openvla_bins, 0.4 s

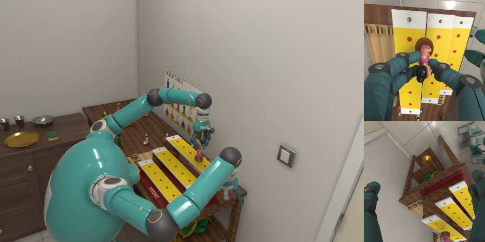R 150 300 1069, -3 77 63, -100 -6 2, 126, tips 0 -75 145, 12 75 146, -12 74 146. L 87 120 1374, -5 89 45, -84 21 -50, 6, tips 0 12 145, 12 -11 147, -12 -11 146. Base. Camera 1907, 5 -89 -45

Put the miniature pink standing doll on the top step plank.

128 128 128 128 128 128 255 128 128 128 128 128 128 128 128 128 152 148 152 129 129 132 0 128 128 128 128 128 128 128 128 128 128 128 128
